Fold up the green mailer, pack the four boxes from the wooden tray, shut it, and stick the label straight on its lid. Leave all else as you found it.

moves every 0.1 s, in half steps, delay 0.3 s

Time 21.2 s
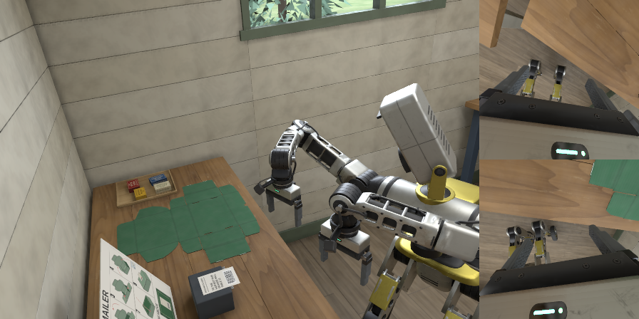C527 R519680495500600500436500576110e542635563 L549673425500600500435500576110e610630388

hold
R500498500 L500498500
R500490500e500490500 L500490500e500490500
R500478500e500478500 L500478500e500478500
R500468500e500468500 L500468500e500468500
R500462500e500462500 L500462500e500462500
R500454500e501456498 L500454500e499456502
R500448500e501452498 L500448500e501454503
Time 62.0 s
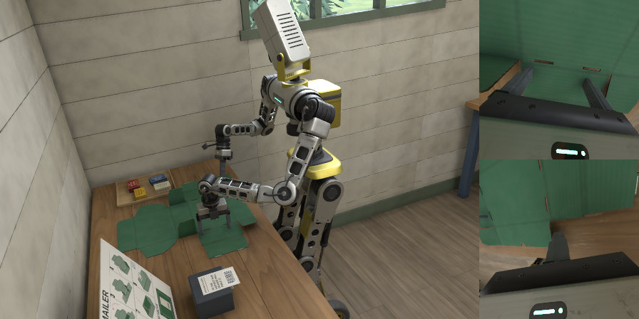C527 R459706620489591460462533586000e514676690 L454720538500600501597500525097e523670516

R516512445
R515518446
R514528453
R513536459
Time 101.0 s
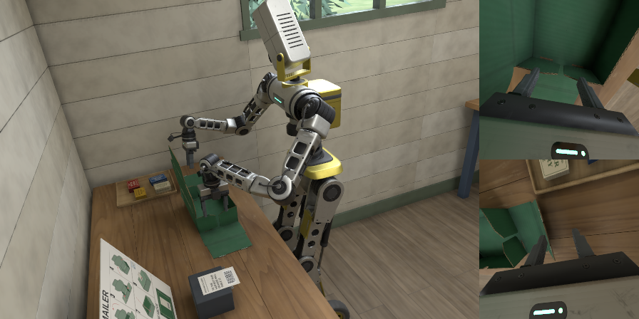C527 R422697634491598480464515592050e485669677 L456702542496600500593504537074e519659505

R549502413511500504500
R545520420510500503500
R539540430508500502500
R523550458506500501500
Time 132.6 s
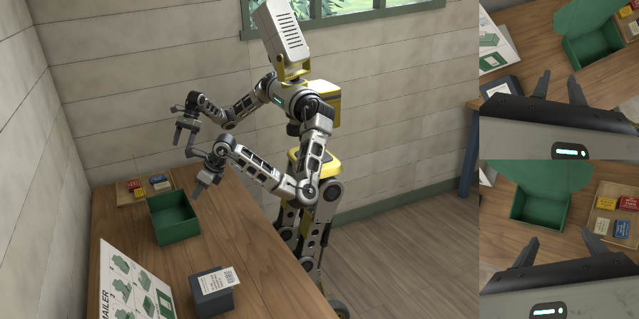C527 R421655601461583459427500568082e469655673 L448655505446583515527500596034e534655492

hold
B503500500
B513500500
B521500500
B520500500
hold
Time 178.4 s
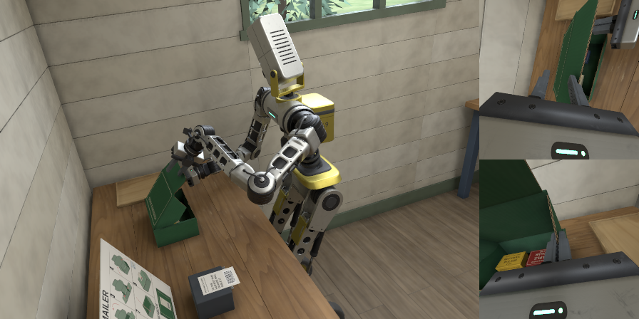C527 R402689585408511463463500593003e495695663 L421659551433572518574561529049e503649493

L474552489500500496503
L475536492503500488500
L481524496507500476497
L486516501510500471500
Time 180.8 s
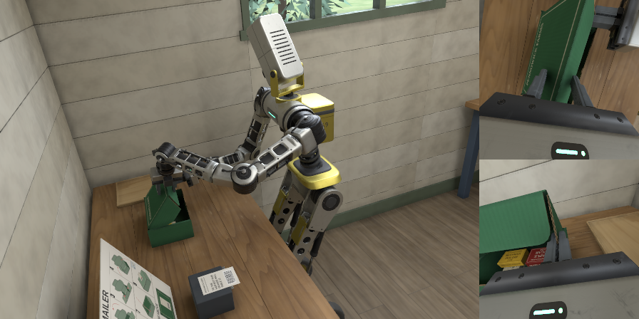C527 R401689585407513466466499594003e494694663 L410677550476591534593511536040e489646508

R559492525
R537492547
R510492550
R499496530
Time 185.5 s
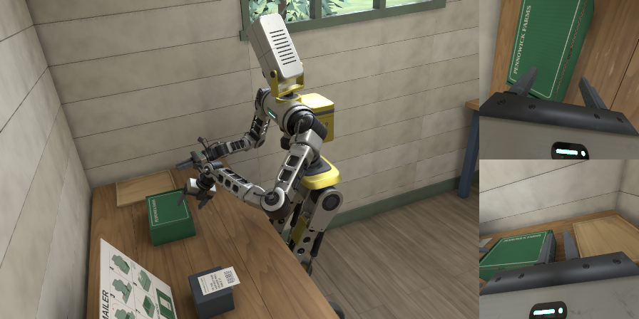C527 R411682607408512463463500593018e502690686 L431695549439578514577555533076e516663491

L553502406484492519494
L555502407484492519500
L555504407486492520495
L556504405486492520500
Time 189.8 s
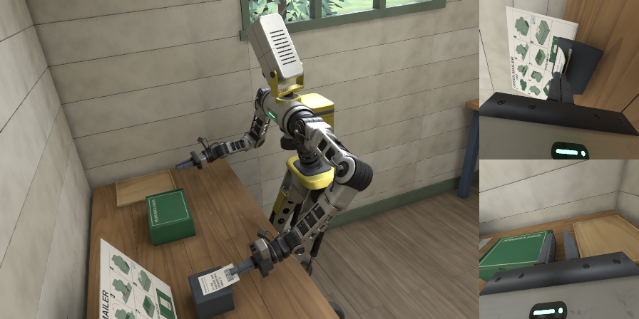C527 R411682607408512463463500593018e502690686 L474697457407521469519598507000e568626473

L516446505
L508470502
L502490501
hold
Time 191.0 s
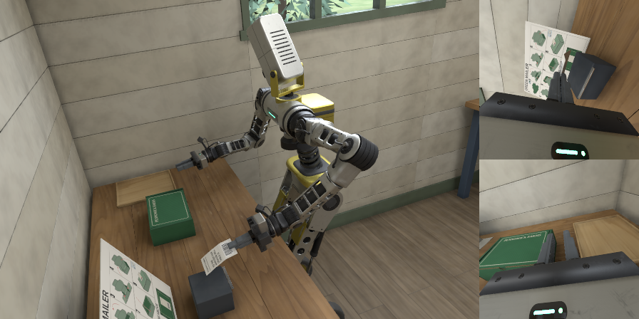C527 R410682606409515462461499592018e498688686 L471681470407521470520598507000e569619474

R483506469515482483496 L443498589
R483506469514482485500 L443498589
R485506470514482485500 L444500588498502499500
R485506470515482483500 L444498588
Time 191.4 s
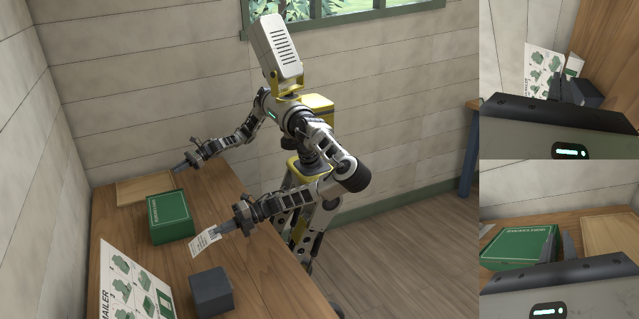C527 R407683600417529453450495586011e485681688 L458680489407521469520598507000e563639473

R484506472515482483500 L444498588e426586535
R485506470515482483500 L444500588e419576543
R487506471514482485497 L442500587500502500500e419568552
R487504471512482484500 L444498588e419560559
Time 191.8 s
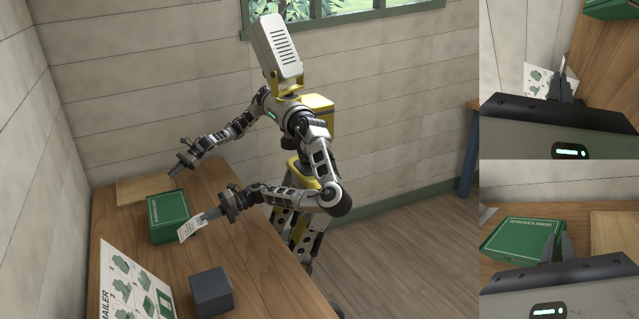C527 R403685593428544446438493578011e474673686 L446680508407521470520598506000e549660480

R486504473513482482500 L444498588e420552565
R487504471515482483500 L443498589e420542569
R487506471515482483500 L444500588
R486504473514482485500 L446498589
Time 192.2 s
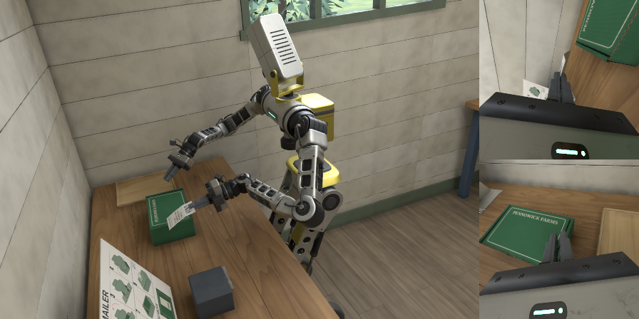C527 R400686587441557443427493568007e464666680 L433680527407521471520598506000e531674492

R486504473514482485494 L447502587500502500500
R487504471515482483500 L450516585
R487504474514484485500 L458534575
R489502480512488488500 L478548550
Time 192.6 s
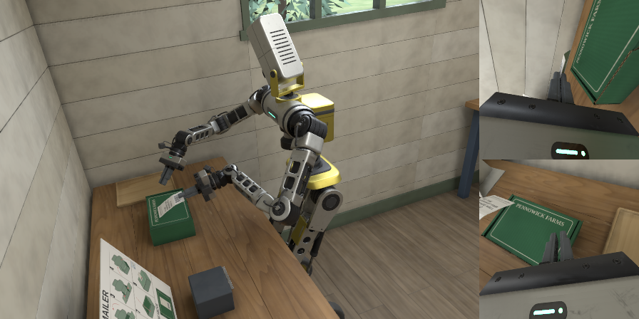C527 R397687581457570443418496557007e457660672 L420680547407521471520598506000e515680509

R493504480508490491500 L499556522e503512518
R500510453505494496500 L508552507e510510503
R503520428 L508540502
R506526415 L508530502
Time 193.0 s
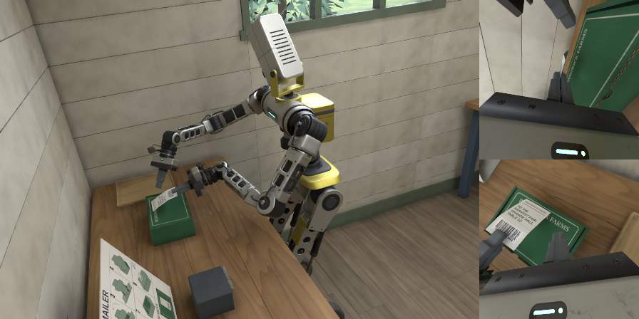C527 R394688576471579446412500547000e453655662 L413688560407521471520598506000e510683520

R506528422e501496431 L506520501
R504516454 L504510500
R500504484
L500500500
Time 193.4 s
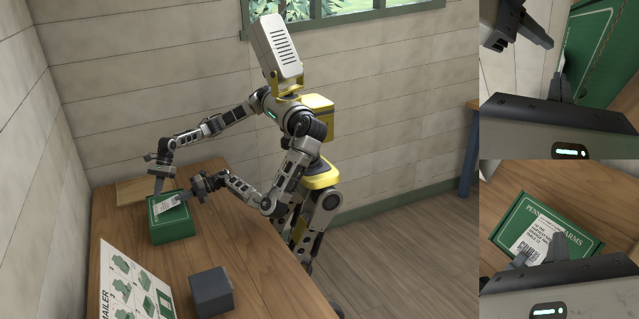C527 R395692560473580446411500545000e452655646 L415696561407521471520598506000e512684521

hold
hold
hold
hold
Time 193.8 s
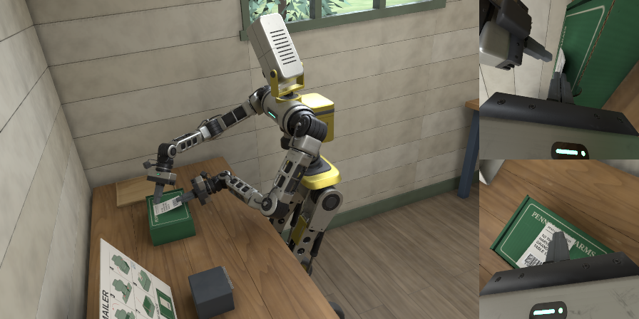C527 R395694556472580446411500546000e452655645 L415696561407521471520598506000e512684521

L500498500
hold
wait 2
R502514489
R505530480
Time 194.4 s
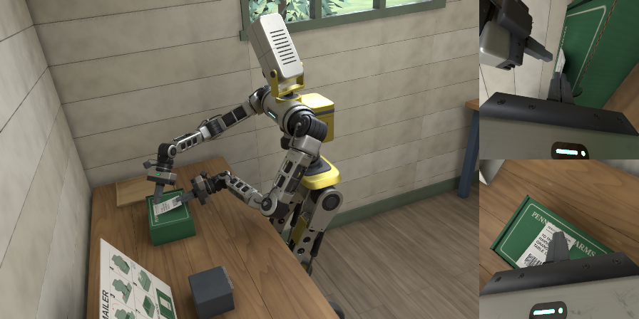C527 R395694556472580446411500546000e452655645 L415696561407521471520598506000e512684521

R506536482
R501530494 L500500500500500500512
R499520502 L499494502
L503490502
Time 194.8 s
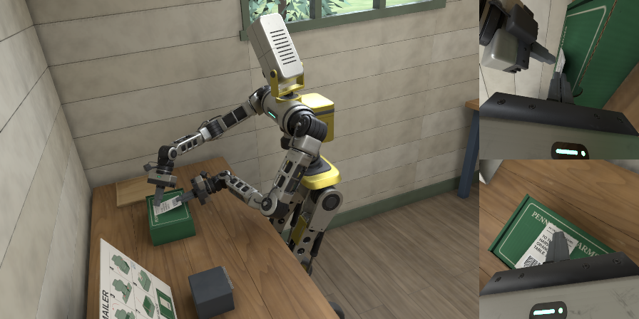C527 R396698554472580446411500546000e453656642 L415696561407521471520598506000e512684521

L524488507
L547490507500500500500
L567480497
R499516502 L576468482500500500518
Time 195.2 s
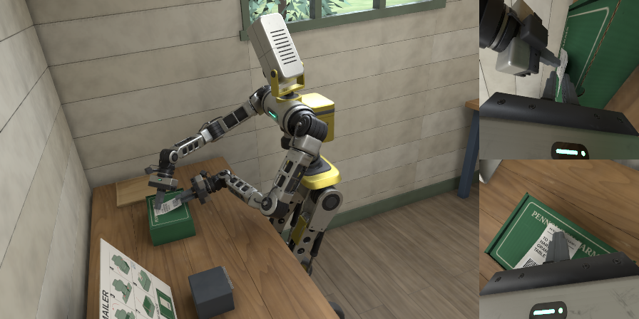C527 R396699553472579445411500546000e454657642 L416694561407521471520598506012e513685520

R499504502 L578462469e540498452
R505490503 L574460465500500500540e539492449
R535486511 L559466470500500500540
R562490518 L544474477499498502521
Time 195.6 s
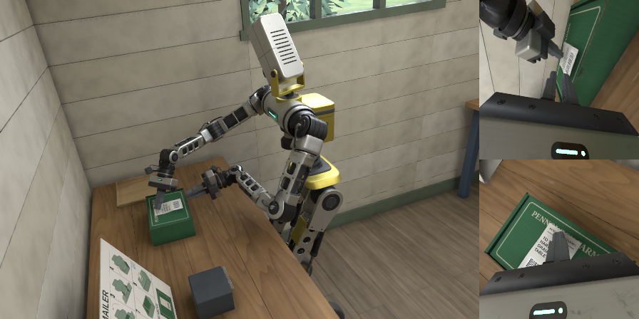C527 R396699553472579446411500546000e454657642 L432689560406521472520598506030e522686513

R546514516 L523486488
R516530505 L506496497500500500500
R501524498
R502514501
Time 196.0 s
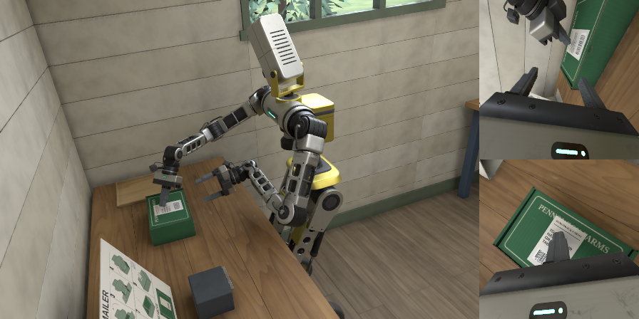C527 R404697556472580446411500546000e454660649 L443682554406521472520598506080e527685506

R502502501
R508488502
R536482510
R559488518
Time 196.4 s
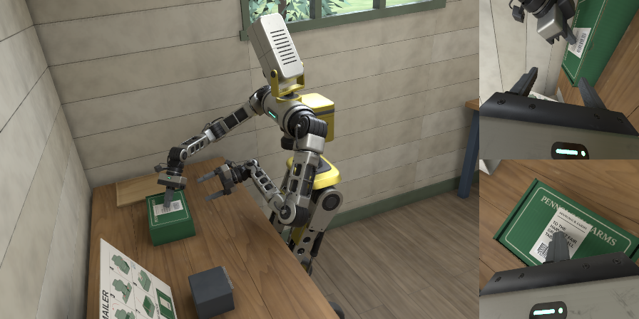C527 R405699556472579446411499546000e455660649 L444682554406521472520598506080e527685506

R546514516e508512530
R516530505
R501524498
R502510501501500498515
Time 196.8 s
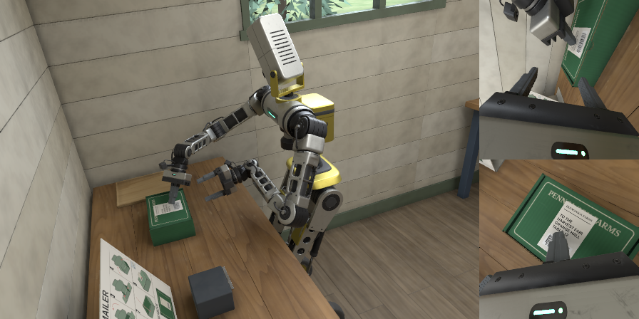C527 R413697559472580446411500546000e456662655 L444682554406521472520598506080e527684506

R503492506
R503468518501500498537
R511444537
R522438553500500500526
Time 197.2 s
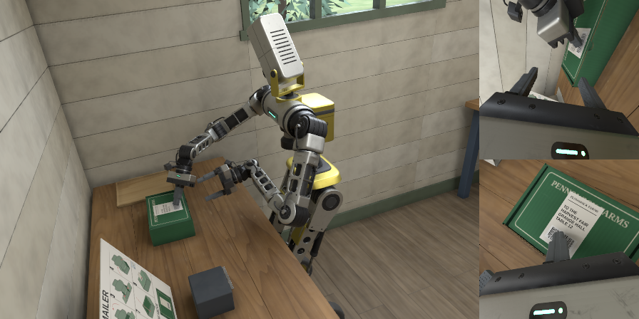C527 R415699559472579446411500546015e456663656 L444682554406521472520598506080e527684506

R529448566
R533460570500500500512
R531470562
R523480544
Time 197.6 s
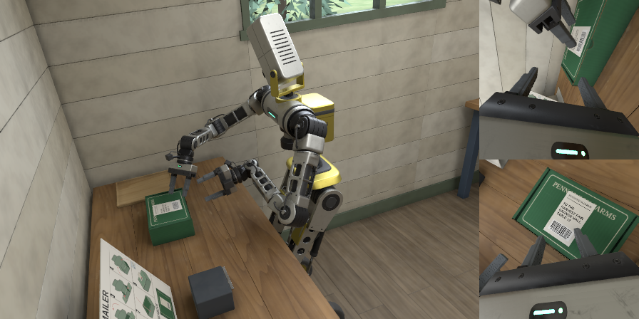C527 R418688568472579446411500546068e455659667 L444682554406521472520598506080e527684506

R511490520
R503498506
hold
R500500500
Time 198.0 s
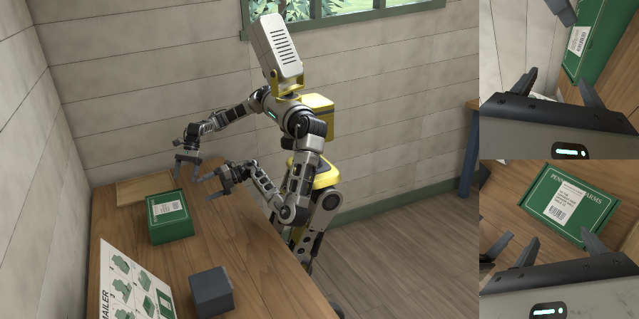C527 R423683580472579446411500546080e458658677 L444682554406521472520598506080e527684506

hold
hold
R498498499
hold
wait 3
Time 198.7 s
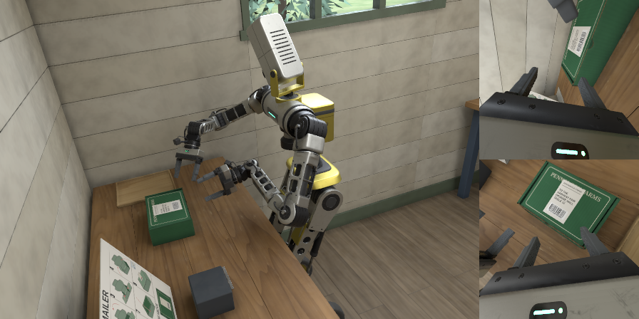C527 R423682580472579446411500546080e458657677 L443682554406521472520598506080e527684506

hold
hold
hold
hold
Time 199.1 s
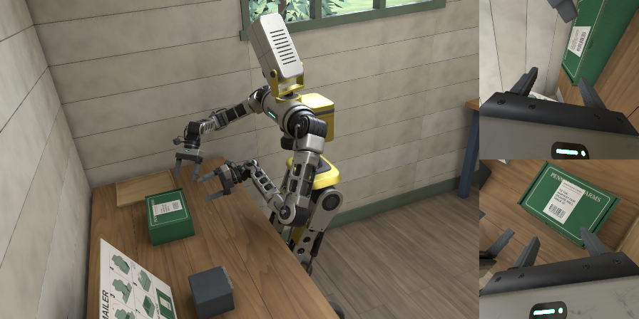C527 R423682580472579446411500546080e457657677 L443682554406521472520598506080e527684506

hold
hold
hold
hold
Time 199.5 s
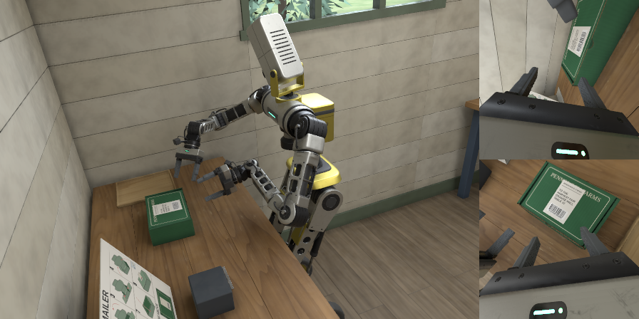C527 R423682580472579446411500546080e458657677 L443682554406521472520598506080e527684506

done
